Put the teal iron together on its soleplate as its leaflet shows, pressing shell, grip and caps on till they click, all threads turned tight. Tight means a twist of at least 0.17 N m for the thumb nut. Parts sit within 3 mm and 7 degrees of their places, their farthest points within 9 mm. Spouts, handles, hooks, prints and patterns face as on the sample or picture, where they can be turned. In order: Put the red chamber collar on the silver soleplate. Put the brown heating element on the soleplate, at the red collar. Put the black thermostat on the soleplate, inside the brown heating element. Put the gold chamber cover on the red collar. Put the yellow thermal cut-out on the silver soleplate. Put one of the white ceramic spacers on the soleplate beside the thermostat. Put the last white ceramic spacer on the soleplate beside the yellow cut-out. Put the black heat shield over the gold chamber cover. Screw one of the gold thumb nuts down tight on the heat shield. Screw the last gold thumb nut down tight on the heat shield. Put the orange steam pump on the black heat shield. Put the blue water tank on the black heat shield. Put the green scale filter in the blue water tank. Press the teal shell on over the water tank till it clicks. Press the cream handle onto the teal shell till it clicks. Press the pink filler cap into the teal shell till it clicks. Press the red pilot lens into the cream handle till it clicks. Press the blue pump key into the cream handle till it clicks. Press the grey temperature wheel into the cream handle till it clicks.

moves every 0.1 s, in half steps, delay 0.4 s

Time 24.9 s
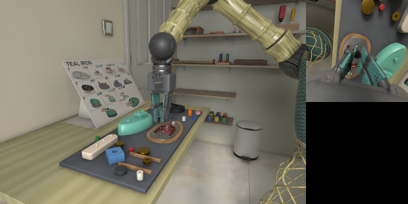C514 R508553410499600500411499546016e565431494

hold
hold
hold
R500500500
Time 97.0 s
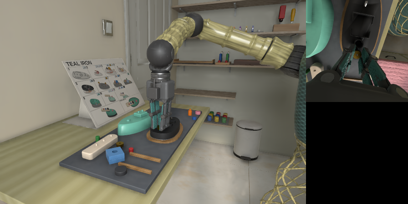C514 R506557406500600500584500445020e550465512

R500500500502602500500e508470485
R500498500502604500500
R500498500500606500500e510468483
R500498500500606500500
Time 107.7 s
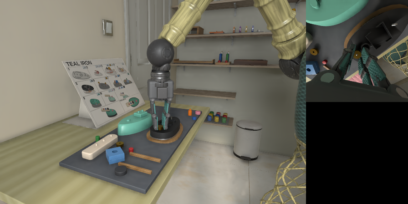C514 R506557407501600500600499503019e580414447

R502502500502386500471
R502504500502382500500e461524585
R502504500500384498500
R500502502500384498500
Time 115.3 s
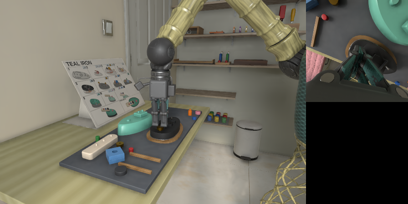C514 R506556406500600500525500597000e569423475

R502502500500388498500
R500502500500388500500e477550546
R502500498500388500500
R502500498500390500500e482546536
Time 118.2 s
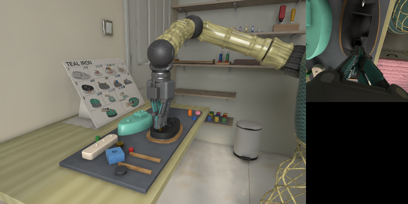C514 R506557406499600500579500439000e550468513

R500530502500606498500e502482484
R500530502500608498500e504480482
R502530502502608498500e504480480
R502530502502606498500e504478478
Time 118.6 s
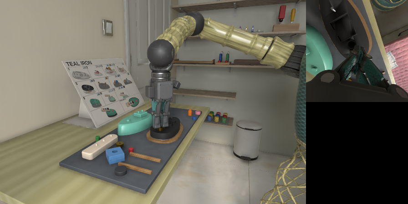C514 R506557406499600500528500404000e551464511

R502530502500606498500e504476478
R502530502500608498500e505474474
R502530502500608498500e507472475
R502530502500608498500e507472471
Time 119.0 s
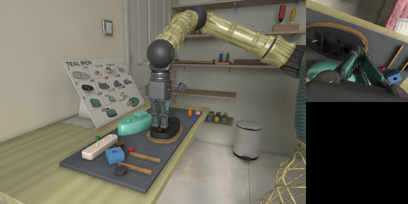C514 R506557406499600500450499413000e552457508

R502530502500610498500e508470465
R502528502500612498500e510468461
R502528500500612498500e510466457
R502528500500612498500e513466453
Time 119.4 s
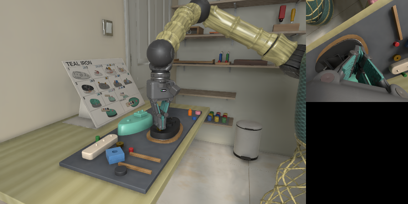C514 R506557406499600500406499466000e555449503

R502528500500614500500e515462447
R502528500500616500500e518462441
R500528500500618500500e518462436
R500526500500618500500e521462428
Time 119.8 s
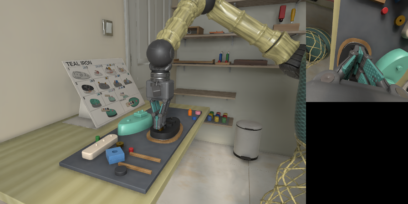C514 R506557406500600500417500555000e558440496

R500526498500618500500e524464422
R498526498500610500500e522470424
R496504498500494500500e498502504
hold
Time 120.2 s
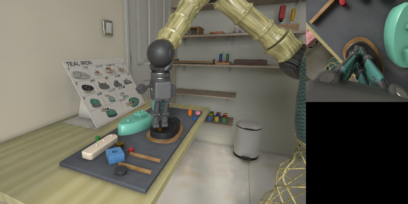C514 R506557407500600500477500597000e564430485

hold
hold
hold
R502514500500506500500
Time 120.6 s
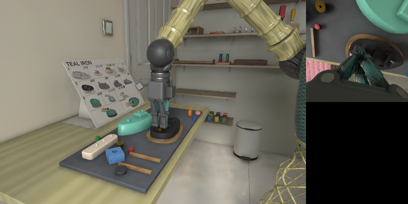C514 R506557406500600501537499593000e567424476

R504524502500512500500
R504526500500524500500
R502526500500532500500
R502526500500534500500
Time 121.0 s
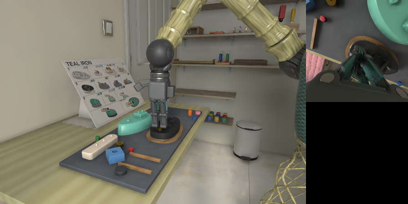C514 R506557406500600500528500596000e567425478

R502526500500530500500
R502526498500520500500
hold
hold
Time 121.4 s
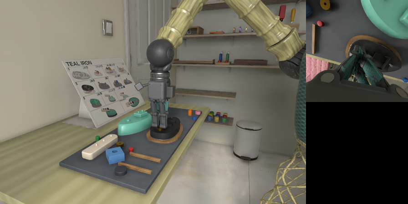C514 R506557407500600500542500591000e568424475

R502516498e494508499
R502508498
R502500498
R502494498500502500500
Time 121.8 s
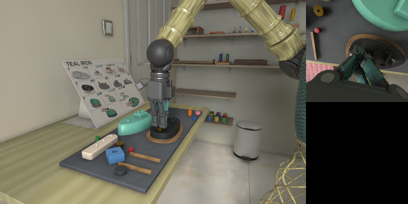C514 R506557407500600500554500584000e569422472

R500492498
hold
hold
hold
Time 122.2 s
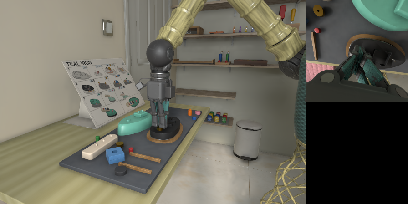C514 R506557407500600500554500584000e569422473

R496490498500496500500
R490482495500488500540
R475484487500474500540
R460490482500460500540
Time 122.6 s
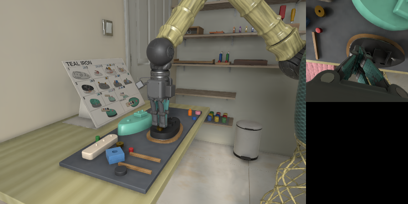C514 R506556406500600500555500584000e570422472

R448496477500450500525e462546516
R444500474500444500500e456554514
R442502474500442500500e457556506
R442502472500442500500e460556502
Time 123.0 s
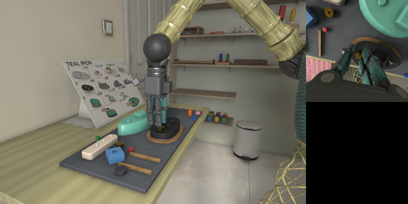C514 R502553405500600500542500591038e569423474

R442504472500440500500
R442504474498440502500
R442502472498442502500
R442500472500442502500
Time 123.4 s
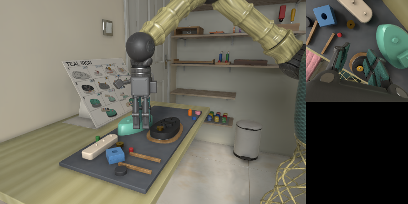C514 R489553399501600500500499600049e560434476

R444502472500440502500
R444504472500440502500e470560479
R444506472500442500500
R444510474500444500500
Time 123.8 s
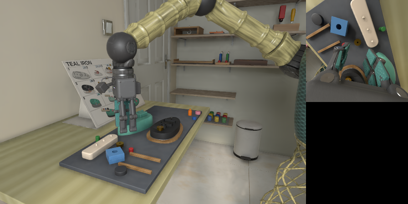C514 R476553393501600500457500590049e552446474

R454516477500454502500
R467520485500466502500
R483520492500480502500
R492516497498492502500
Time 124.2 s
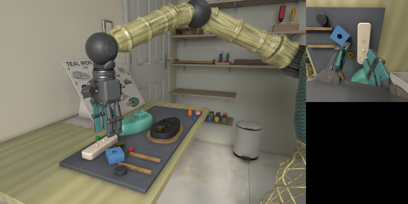C514 R464554388501600500422501562049e545459469

R500508498
hold
hold
hold
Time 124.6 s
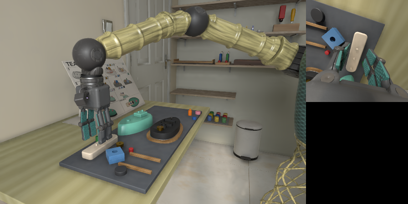C514 R457558385501600500410501543049e542468463

R500506498502500500500
R502512496
R503518494
R500520496
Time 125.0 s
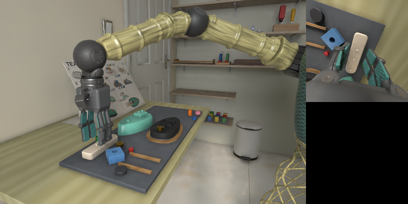C514 R457559385500600500410500543049e542469463

R500516500
R500510500
hold
hold
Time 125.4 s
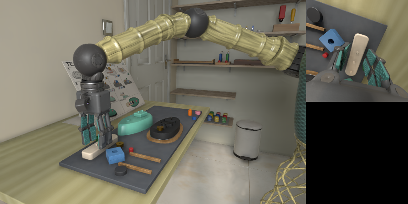C514 R457562384500600501410500543049e542470462

R500500500500500500484
hold
hold
hold
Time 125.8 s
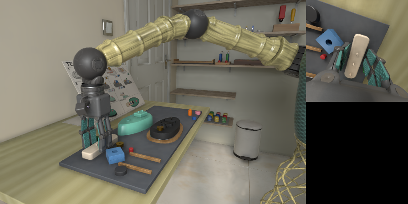C514 R457564384500600501410500543049e541471462

hold
R500496500500500502494
R498494502
R496496502e497508506
R496504502e496512504
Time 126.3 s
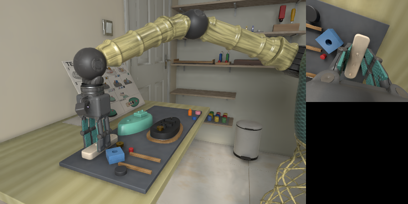C514 R457564384500600501410500543037e541471462

hold
R500500500500500500510
R500500500500500500505
hold
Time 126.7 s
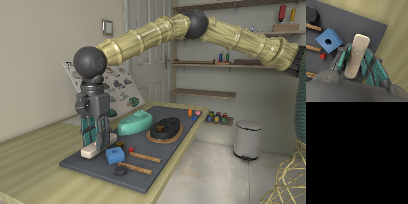C514 R457563384500600500410499543037e541471462

hold
hold
hold
hold
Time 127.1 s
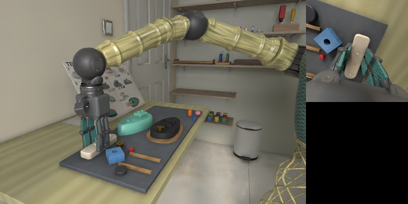C514 R456564385500600500410500543037e541472462

hold
R500490500
R504480500
R519470508
R537468516500498500487
R556474524
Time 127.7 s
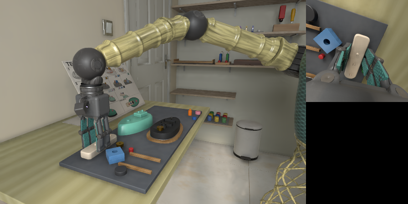C514 R456564385500600500410500543042e541472462

R568486527e519452556
R558502522e514468546
R539514514e505488529
R518518506
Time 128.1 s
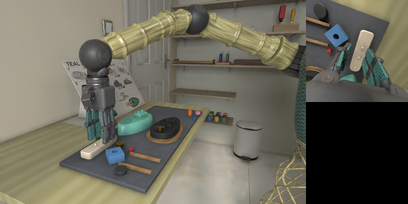C514 R462558387499600500409499542036e543466466

R506512503
R502506500
hold
hold
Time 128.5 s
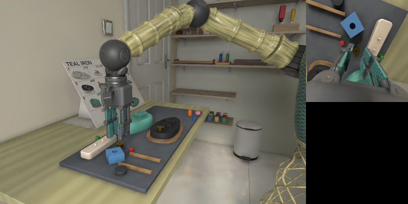C514 R473559391499600500409499542029e546458476

hold
R502506500
R502512500
R500518500
R500520498
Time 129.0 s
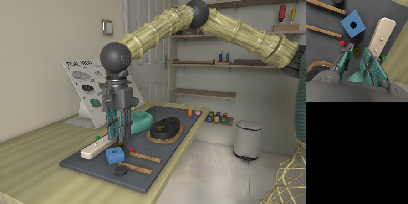C514 R473560391500600500409500542029e546459476

R500516498
R500510500
hold
hold
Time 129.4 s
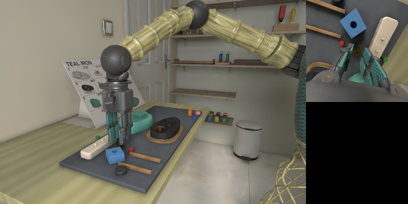C514 R473562391500600500409500542029e545460476

R500500500500500500486
hold
hold
hold
